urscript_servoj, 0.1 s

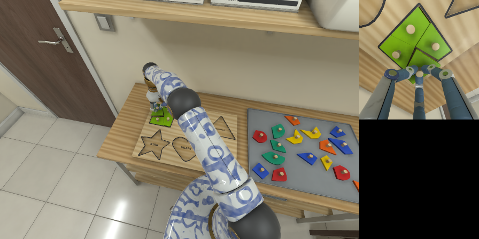R joints -41 67 -5 48 5 66 -69, 550 398 817, -1 0 -100, -28 96 0, 8, tips 0 -11 146, 10 8 147, -10 6 146. Torso joints 514. Base. Camera 11 165 1527, 56 11 -82, 20 -98 0
servoj([-0.7183, 1.1708, -0.0921, 0.8377, 0.0950, 1.1437, -1.2077])
rq_move(241)
set_thumb([0.000, -0.011, 0.146])
set_index([0.010, 0.008, 0.147])
set_middle([-0.010, 0.006, 0.146])
set_torso([0.514])
set_base([0.000, 0.000, 0.0000])

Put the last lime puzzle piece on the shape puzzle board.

servoj([-0.7180, 1.1684, -0.0921, 0.8415, 0.0954, 1.1405, -1.2076])
rq_move(255)
set_thumb([-0.001, -0.002, 0.142])
set_index([-0.001, -0.001, 0.140])
set_middle([0.000, 0.002, 0.141])
set_base([0.000, 0.000, -0.0001])
